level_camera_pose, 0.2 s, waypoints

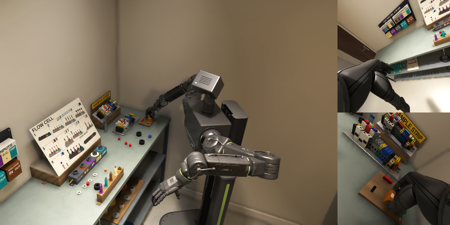R -54 1150 1911, 0 100 0, -93 0 36, 13, tips 13 21 104, 13 57 105, 5 36 59, -8 34 53, -17 33 48. L 61 842 798, 0 100 0, 98 0 21, 81, tips 13 10 103, 18 -89 104, 3 -90 105, -11 -90 102, -24 -88 86. Base. Camera 1193, 4 49 87, 100 -8 0
R487788728500600500407500536013t500500500i500500500m500500500r500500500l500500500 L515710450500600500598500521081t500500500i500500500m500500500r500500500l500500500 B500500500

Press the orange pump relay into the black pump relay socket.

R486785728500600500407500536000t504532486i505469485m500500497r500500498l500500499
